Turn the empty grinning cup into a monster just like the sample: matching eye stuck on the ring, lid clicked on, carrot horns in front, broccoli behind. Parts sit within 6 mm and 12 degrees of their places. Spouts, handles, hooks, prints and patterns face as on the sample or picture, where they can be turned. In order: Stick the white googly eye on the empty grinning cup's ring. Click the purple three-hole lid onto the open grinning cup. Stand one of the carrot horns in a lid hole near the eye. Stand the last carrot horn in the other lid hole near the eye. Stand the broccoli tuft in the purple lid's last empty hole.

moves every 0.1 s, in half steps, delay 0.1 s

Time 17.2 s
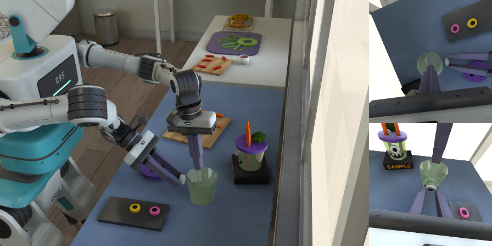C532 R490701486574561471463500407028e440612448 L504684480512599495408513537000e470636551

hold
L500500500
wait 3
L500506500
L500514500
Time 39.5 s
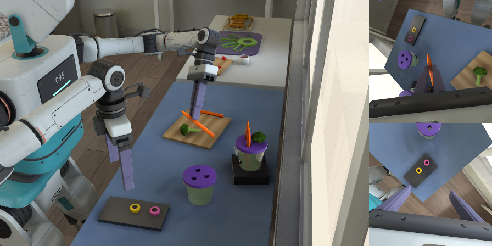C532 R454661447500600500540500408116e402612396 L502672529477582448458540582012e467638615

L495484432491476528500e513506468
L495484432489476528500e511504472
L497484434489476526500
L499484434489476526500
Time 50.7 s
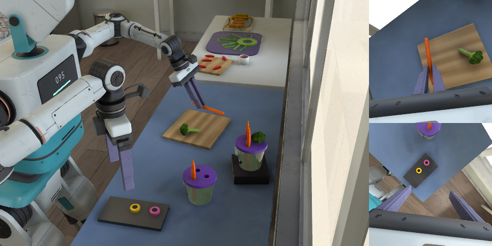C532 R454661447500600500540500408116e402612397 L513697594541591490440519423012e429631651

L507476452524526492500
L507478452526528491500
L507476452526528489500
L507476452524526490500
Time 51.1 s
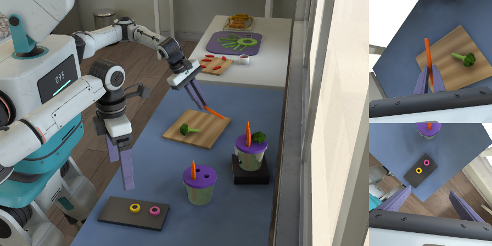C532 R454661447500600500540500408116e402612397 L514691584546589498428537442012e439634646

L507476452524526490500
L507476452524526492500
L507476452524526492500
L509476452524526492500
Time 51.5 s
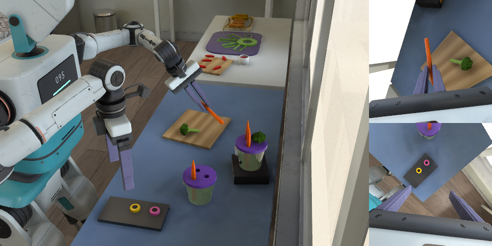C532 R454661447500600500540500408116e402612397 L516686573553585505421551465012e449637638

L509476450524526490500
L507476450524526490500
L507476450526526489500
L507476452526526491500
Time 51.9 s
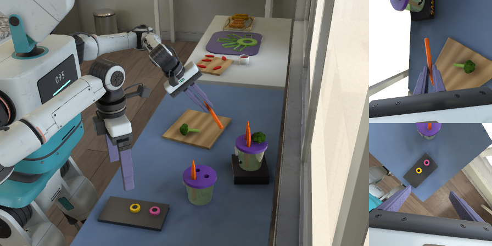C532 R454661447500600500540500408116e402612397 L517681562560579508421561492012e458637629

L509476450524526492500
L507474450524526490500
L505476450524526490500e527480455
L503478450524526492500e523482462
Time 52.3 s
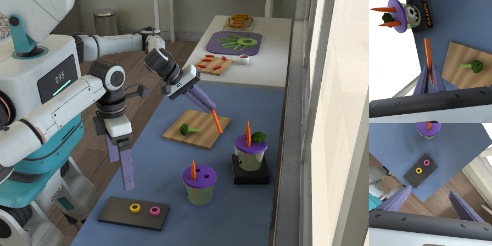C532 R454661447500600500540500408116e402612397 L519675551568573510427565519012e465636618

L499480448524528492500e521486458
L495484446524528490500
L491484446524526490500
L487486448524526492500
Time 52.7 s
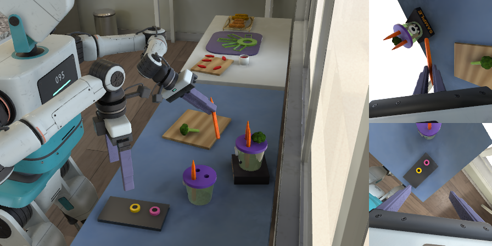C532 R454661447500600500540500408116e402612396 L519671540575566509438564546012e470633609

L485486446524526492500
L485488446524528492500
L485488446526528489500
L485488444524526490500
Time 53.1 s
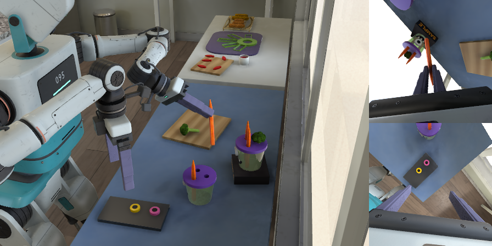C532 R454661447500600500540500408116e402612397 L516668528581559505454557568012e473630599

L485488444524526492500
L485488444524528492500
L483488444524528492500
L483486446524526490500
